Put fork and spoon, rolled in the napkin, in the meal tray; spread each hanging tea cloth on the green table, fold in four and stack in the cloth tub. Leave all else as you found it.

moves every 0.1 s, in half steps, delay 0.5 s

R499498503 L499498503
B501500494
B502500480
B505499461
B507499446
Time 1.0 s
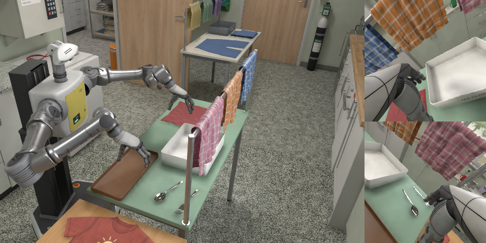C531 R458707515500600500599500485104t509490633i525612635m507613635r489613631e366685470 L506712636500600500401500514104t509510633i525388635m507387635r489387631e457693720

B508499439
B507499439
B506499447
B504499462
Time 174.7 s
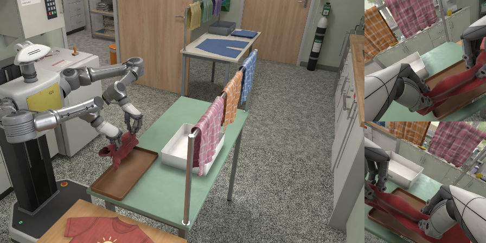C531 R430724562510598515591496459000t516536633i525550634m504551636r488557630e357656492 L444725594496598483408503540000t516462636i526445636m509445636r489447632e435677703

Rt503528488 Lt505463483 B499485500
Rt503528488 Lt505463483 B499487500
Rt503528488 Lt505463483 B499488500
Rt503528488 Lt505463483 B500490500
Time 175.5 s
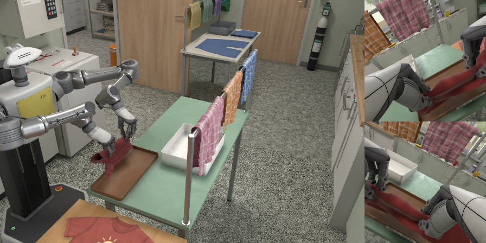C531 R424724550510598515591496459000t516536633i525550634m504551636r488557630e351656481 L438724583496598483408503540000t516462636i526445636m509445636r489447632e429677691

Rt503528488 Lt505463483
Rt503528488 Lt505463483
Rt503528489 Lt505463483
Rt503528489 Lt505463483
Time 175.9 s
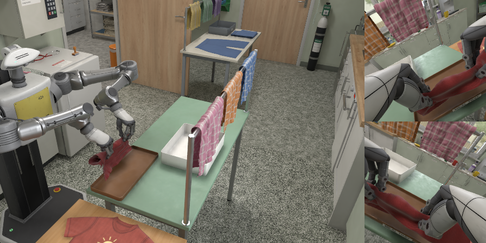C531 R423725548510598515591497459000t516536633i525550634m504551636r488557630e350656478 L437725580496598483408503540000t516462636i526445636m509445636r489447632e428677689

Rt503528488 Lt505463483
Rt503528488 Lt505463483
Rt503528488 Lt505463483
Rt503528488 Lt505463483
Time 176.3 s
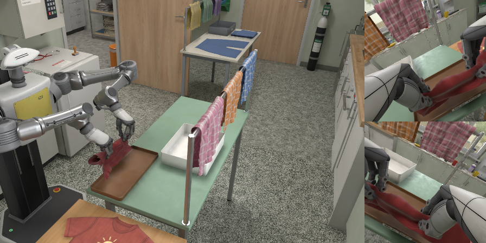C531 R423724548510598515591496459000t516536633i525550634m504551636r488557630e350656478 L437725581496598483408503540000t516462636i526445636m509445636r489447632e428677689

Rt503528489 Lt505463483
Rt503528489 Lt505463483
Rt503528488 Lt505463483
Rt503528488 Lt505463483
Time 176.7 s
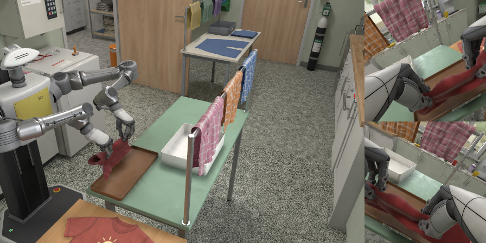C531 R423724548510598515591496459000t516536633i525550634m504551636r488557630e350656478 L437724580496598483408503540000t516462636i526445636m509445636r489447632e428677689

R498500501t503528488 L498500501t505463483
R500504500t503528488 L500504500t505463483
R504510501501498502500t503528489 L504510501501500502500t505463483
R508514499501498504500t503528489 L506514500t505463483
R512518498501498504500t503528488 L510518499501500504500t505463483
R516518497501498504500t503528488 L513518496t505463483
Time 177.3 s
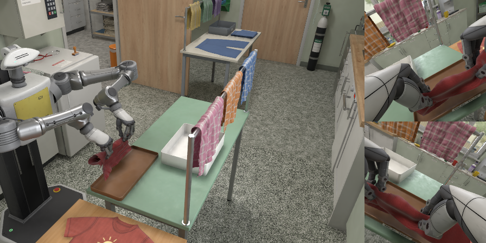C531 R423725548510598515591496459000t516536633i525550634m504551636r488557630e350656478 L437725581496598483408503540000t516462636i526445636m509445636r489447632e428677689

R517518494t503528488 L516518493501498502500t505463483
R516518493t503528489 L516518493t505463483
R518516490t503528489 L518516492t505463483
R520514489t503528488 L520514491t505463483
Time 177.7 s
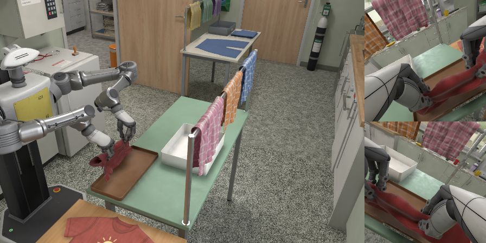C531 R425728548508598516592499460000t516536633i525550634m504551636r488557630e351658478 L438728580494598483408501540000t516462636i526445636m509445636r489447632e428678689

R520512489t503528488 L520512489t505463483
R520514489t503528488 L520512489t505463483
R520514491t503528489 L520512491t505463483
R520512491t503528489 L520514491t505463483
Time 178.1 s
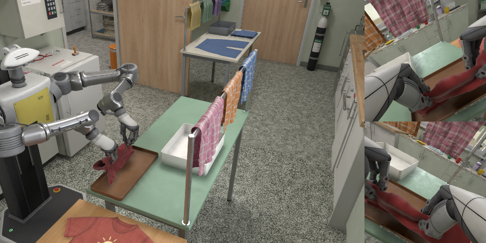C531 R429732547507598516592500461000t516536633i525550634m504551636r488557630e353661479 L442732579493598484408500539000t516462636i526445636m509445636r489447632e429681687

R520512491t503528488 L522514491t505463483
R522512491t503528488 L522512491t505463483
R522512489t503528488 L520512491t505463483
R520512489t503528489 L520512489t505463483
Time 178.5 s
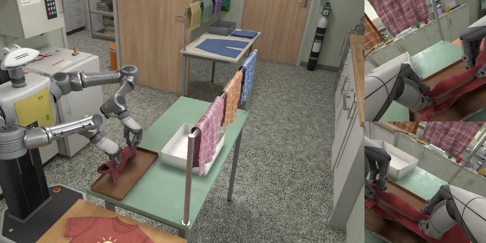C531 R433735544507598516592500461000t516536633i525550634m504551636r488557630e354664479 L447735577493598484408500539000t516462636i526445636m509445636r489447632e429684685

R518514490499500498500t503528489 L518514490499500498500t505463483e506506487
R518516492499500496500t503528488 L518516492499500496500t505463483
R515514493498502494500t503528488 L515514493498500494500t505463483
R511512494498502492500t503528488 L513514494498498494500t505463483
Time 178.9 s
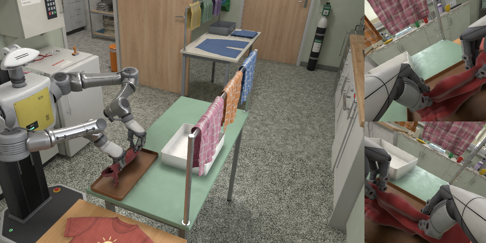C531 R438738543507598516592500461000t516536633i525550634m504551636r488557630e356667480 L452738575493598484408500539000t516462636i526445636m509445636r489447632e430686684

R507510496t503528489 L509510495498498494500t505463483
R505508496497500497500t503528489 L505508496t505463483
Rt503528488 L502502499497500497500t505463483
R500500500t503528488 Lt505463483
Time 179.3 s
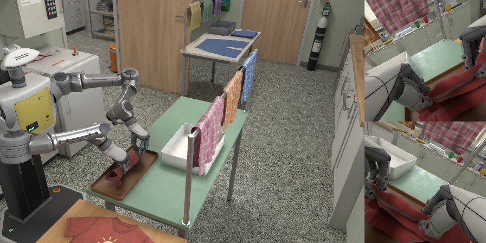C531 R442741541509598515592498460000t516536633i525550634m504551636r488557630e357669481 L456742573495598483408502539000t516462636i526445636m509445636r489447632e431688682

Rt503528488 Lt505463483
Rt503528488 Lt505463483
Rt503528489 Lt505463483
R496498501499502498500t503528489 L496500499499500498500t505463483
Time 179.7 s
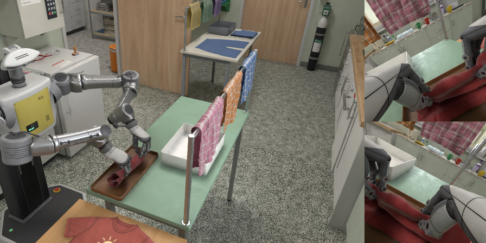C531 R444743540511598514592495460000t516536633i525550634m504551636r488557630e358671481 L458744572498598482408505538000t516462636i526445636m509445636r489447632e431690681

R494500502498502494500t503528488 L494500500499500496500t505463483
R492504502497502490500t503528488 L492504502498498492500t505463483
R489506504494502489500t503528488 L490506503496498489500t505463483
R487506504493502485500t503528489 L487508504493498485500t505463483
R485506505493502484500t503528489 L485506505493496484500t505463483
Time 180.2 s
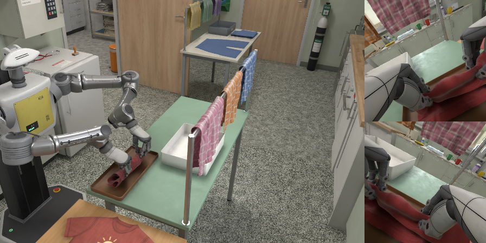C531 R444744540512598514591495460000t516536633i525550634m504551636r488557630e358671481 L458744572499598481408506538000t516462636i526445636m509445636r489447632e431690682

R483508506492504482500t503528488 L484508507492496482500t505463483
R484508507492504482500t503528488 L483508506492496482500t505463483
R484508507492504482500t503528488 L481508506492496482500t505463483
R484506507492504482500t503528489 L481508506492496482500t505463483
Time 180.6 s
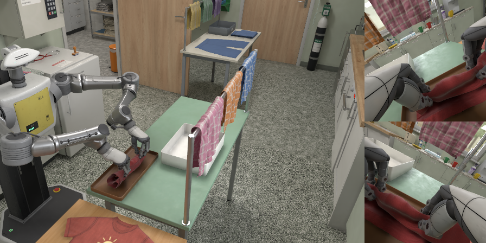C531 R443745540520597510590486459000t516536633i525550634m504551636r488557630e358672481 L457745573506597479408514537000t516462636i526445636m509445636r489447632e430694683

R484506507493504484500t503528488 L484506507494498483500t505463483
R483504506493502485500t503528488 L485506507495498485500t505463483e495522504
R487504504494502489500t503528488 L489504504494498489500t505463483
R490504503496502493500t503528488 L490502501496498493500t505463483
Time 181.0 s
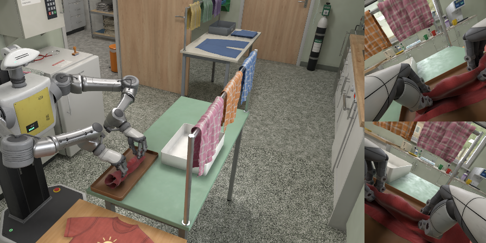C531 R441747541533594505586472458000t516536633i525550634m504551636r488557630e358674481 L454746574519594473410527533000t516462636i526445636m509445636r488447632e429701685

R494502502t503528488 Lt505463483
Rt503528488 L496498501499500498500t505463483
Rt503528488 L498498501t505463483
Rt503528488 Lt505463483
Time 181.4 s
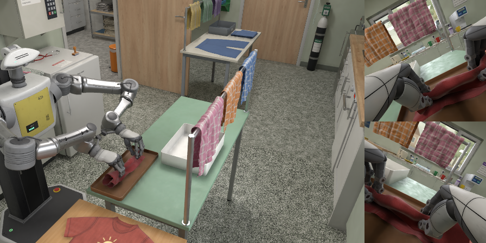C531 R438747542543590500582461458000t516536633i525550634m504551636r488557630e359677481 L452748575529591470413538530000t516462636i526445636m509445636r488446632e427706686

Rt503528488 Lt505463483
Rt502526490i495486493m502491494r500499500 Lt504465485i494519492m497509495r500501499
Rt500514495i499500499m503504498r500508501 Lt502481492i498504498m499497498r500491501
Rt498492501i502523504m502526503r500521502 Lt498509499i500482501m500480500r500477501
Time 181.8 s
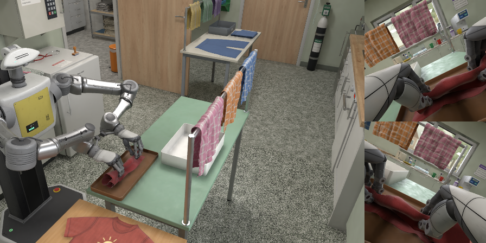C531 R438747543544590499581460458000t516536633i525550634m504551636r488557630e360678482 L452748575531590469413540529000t516462636i526445636m509445636r488446632e427707686

Rt496479501i501533501m500535502r500526501 Lt496522499i501474500m499474500r500472501
Rt496474502i501532500m499529500 Lt495529500i499471499m498478500r500480499
Ri498518498m499514497r500511499 Lt497520499m499485499r500491498
Rt499494500r500505499 Lt499507499i499491499r500494498
Li500498500
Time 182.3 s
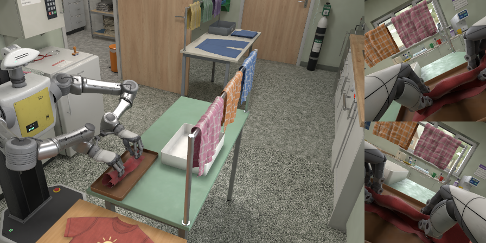C531 R438748543544590499581460458000t517537633i525552635m507554635r488561631e360678482 L452748575531590469413540529002t517460635i526444636m507442636r488442633e427707686

Lm500499500
Lt500499500
hold
R498498501 L498496501
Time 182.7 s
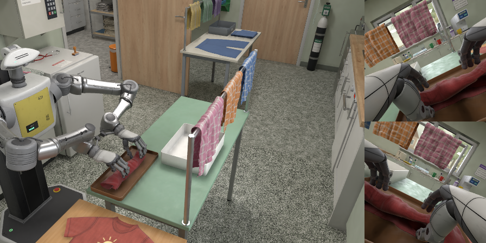C531 R438748543544590499581460458054t513516634i526586635m506586635r488585632e360678482 L452748575531590469413540529054t513485634i525414636m506416635r488418632e427707686

hold
R498496501
Rt500500499 L497496499
R496496499
R496496499t500501500 L496496499
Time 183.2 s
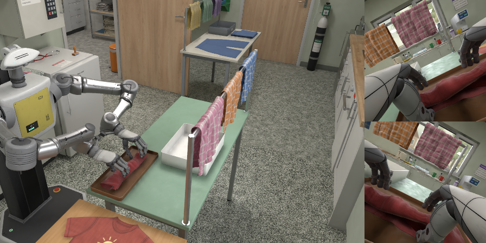C531 R438748543543590499581460458055t513515634i525586635m506587635r488587631e360678482 L452748575531590469413540529055t513485634i525413636m507413635r488414631e427707686

L496496501
R498496501
R498496501 L498496501
R498494501
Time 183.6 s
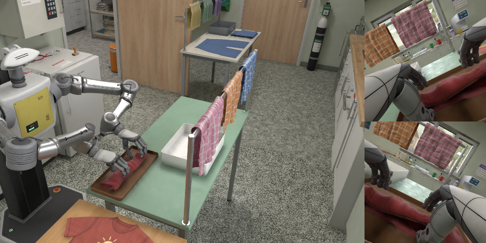C531 R438747543543590499581460458055t513515634i525586635m506587635r488587631e360677482 L452747575531590469413540529055t513485634i525413636m507413635r488414631e427707686

L498496501
L498496501
R498496501
L496496499
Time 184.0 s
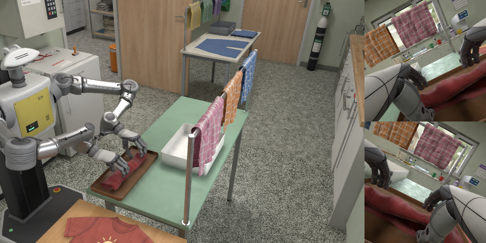C531 R438747543544590499581460458055t513516634i525586635m506587635r488587631e360677482 L451747575531590469413540529055t513485634i525413636m507413635r488414631e427707686

hold
R496496499 L497496499
hold
hold
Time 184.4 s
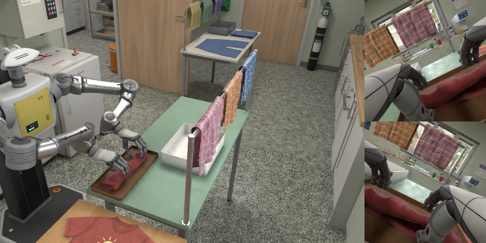C531 R438746543544590499581460458055t513516634i525586635m506587635r488587631e360677482 L451747575531590469413540529055t513485634i525413636m507413635r488414631e427707686

hold
R496492501501500502500 L496490501503500501500
R496482499501500504500 L495480504503500503500
R493468498504498505500 L494466506502502506500
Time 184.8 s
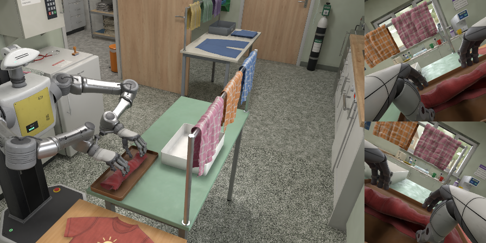C531 R437746543544590499581460458055t513516634i525586635m506587635r488587631e359676482 L451746575531590469413540529055t513485634i525413636m507413635r488414631e427706686

R492456494504498507500 L497456509503502510500e504452507
R492446488501498510500 L502444512507502508500
R491442480499498511500 L509438516509502508500
R495442470497500511500 L514440518510502505500
R496444463497500509500 L522444522509500503500
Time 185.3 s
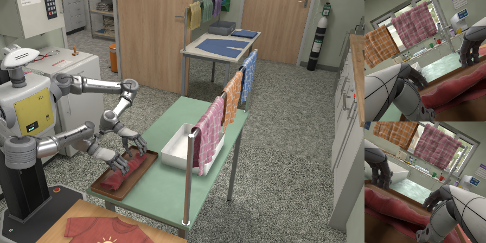C531 R437744543542591499582462457055t513516634i525586635m506587635r488587631e358674481 L451744576530591470413538530055t513485634i525413636m507413635r488414631e428704687

R498450456497498509500 L527452525509500503500
R499456452498498507500 L531456524508500504500
R502464453498500507500 L530464522507500502500
R503472457497500505500e475480489 L528472520504500501500
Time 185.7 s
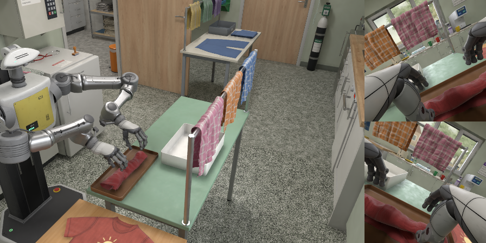C531 R435733540536593501585468458055t513516634i525586635m506587635r488587631e353664478 L452733579524594474411532533055t513485634i525413636m507413635r488414631e428691690

R502482468 L524480515504500501500
R501488477499500503500 L516488512
R498494488
L501496502
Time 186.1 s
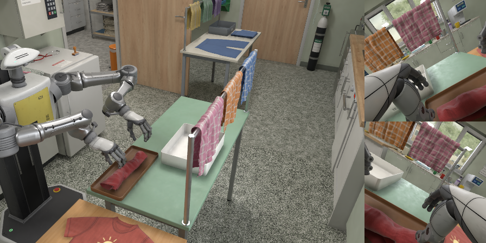C531 R435724531530595499587472459055t513516634i525586635m506587635r488587631e346658474 L458724584521596479410527535055t513485634i525413636m507413635r488414631e427683693

hold
hold
R498496501 L498496501e501494496
R498488501e503492501 L498488501e501484497
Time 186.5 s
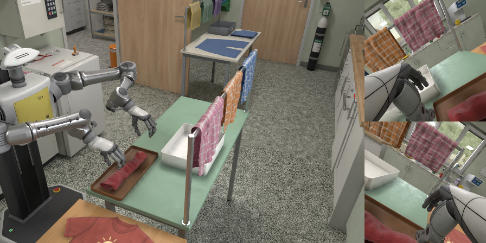C531 R436721525527596498588474460055t513516634i525586635m506587635r488587631e343656473 L462721587520596482410526536055t513485634i525413636m507413635r488414631e426680695

R498474501e503478501 L498474501e501474497
R496462499e503466501 L496460499e501464497
R496452499e502458499 L496450499e501458497
R498442501e500452500 L497442499e501452497
R498446501e503456501 L498446501e501454497
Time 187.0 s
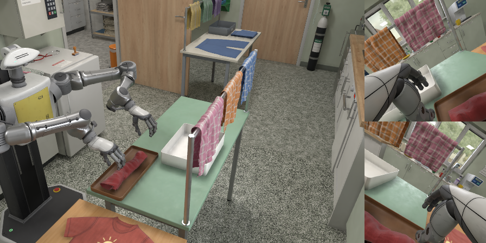C531 R436720525527596498588474460055t513516634i525586635m506587635r488587631e343655473 L463720587521596482410526536055t513485634i525413636m507413635r488414631e425679695

R498450501e503458501 L498450501e501456497
R498458501e503460501 L498456501e501460497
R498460501e503464501 L497460499e501464497
R498462501e502468499 L497462499e501466497
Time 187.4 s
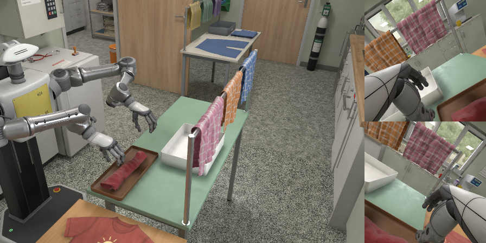C531 R436712524527596498588474460055t513516634i525586635m506587635r488587631e342646473 L462712587521596482410526536055t513485634i525413636m507413635r488414631e425670695

R497460499e502466499 L497462499e501466497
R497460499e504464499 L498460501e501464497
R496456501e504460501 L496456501e501460497
R496456501e504460501 L496454501e501458497
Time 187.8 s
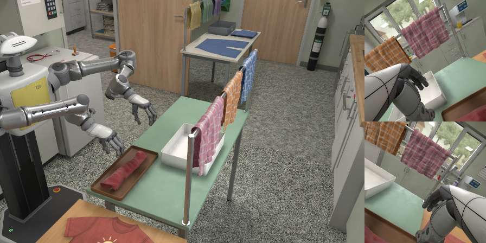C531 R436702525527596498588474460055t513516634i525586635m506587635r488587631e342637473 L463702587521596482410526536055t513485634i525413636m507413635r488414631e425661695

R498454501e503458501 L498454501e501458497
R498458501e503462501 L497458499e501462497
R498460501e503466501 L497460499e503464495
R497464499e504468499 L497462499e501466497
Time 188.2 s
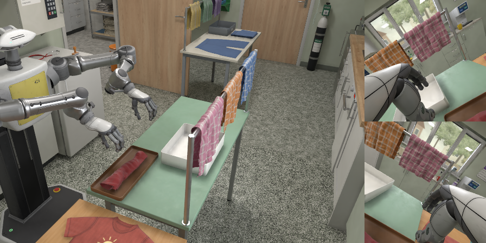C531 R436694524527596498588474460055t513516634i525586635m506587635r488587631e342629473 L463694587521596482410526536055t513485634i525413636m507413635r488414631e425653695

R497462499e504464499 L498462501e501464497
R496466501e506464500 L498466501e501464497
R496476501e507476502 L496476501
hold
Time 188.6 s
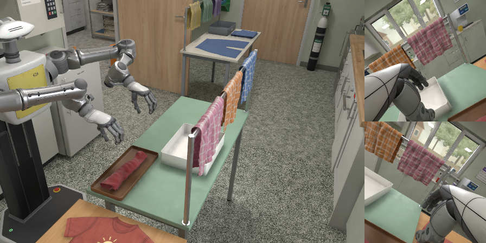C531 R436686525527596498588474460055t513516634i525586635m506587635r488587631e342621473 L462686587521596482410526536055t513485634i525413636m507413635r488414631e425644695

hold
hold
hold
hold
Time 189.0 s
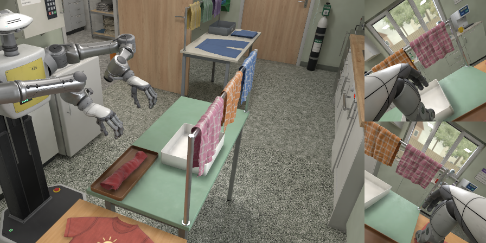C531 R436679525527596498588474460055t513516634i525586635m506587635r488587631e343613473 L463679587521596482410526536055t513485634i525413636m507413635r488414631e425637695

R496498501504502501500t500497500i500502500m500502500r500503500 L498498501501502497500t500502500i500498499m500498500r500497500
R499500503509504501500 L500500500501504496500
R501504502516506503500i500502500 L503502501501506491500i500498500
R503506501521506506500 L505502503503506489500
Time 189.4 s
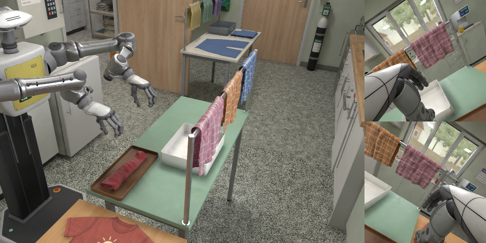C531 R436678524527596498588474460055t513516634i525586635m506587635r488587631e343613473 L463678587520596482410526536055t513485634i525413636m507413635r488414631e425637695

R503506501528508508500 L505504503504508486500t500501500
R501508502532512508500 L505504503503510484500
R501508504534512508500 L505506503503512482500
R503508503534512508500 L508506504503512482500
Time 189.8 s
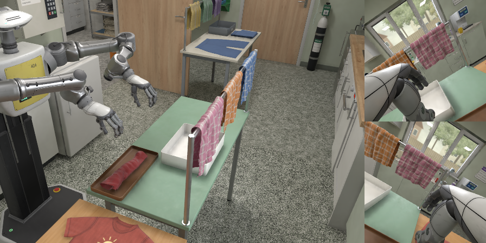C531 R436679525526597501587477457058t513514634i525588635m506588635r488589631e342614473 L463678587522596482411528537058t513486634i525412635m507412635r488411631e425637696

R503506501533512510500 L508506504503510482500
R501508502533512510500 L508506504503510482500
R503506501533514510500 L507506502503510482500
R503506501533514510500 L505506503503510482500
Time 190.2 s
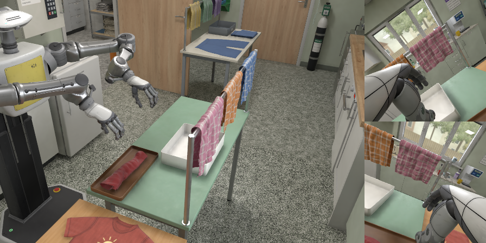C531 R437681526521596519585491448059t512513634i525588635m506588635r488589631e341618470 L465680587531594483417535543059t513487634i525411636m507412635r488411631e425640697

R503506503533514510500 L505504503503510482500
R503506503533514510500 L507506502503512484500
R503506501531514511500 L507506502503512484500
R503506501531514511500 L507506502503510484500
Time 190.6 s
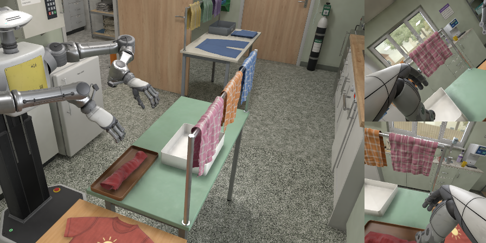C531 R438682527517590539580510441059t512513634i525588635m506589635r488589631e340624468 L467681588541589482426544550059t512487634i525411636m507412635r488411631e424643700

R503506501531514511500 L504506501503510482500
R503504501531514511500 L506504500503510482500
R503502501531514511500 L506506500503510484500
R503504501532516513500 L506506500503510484500
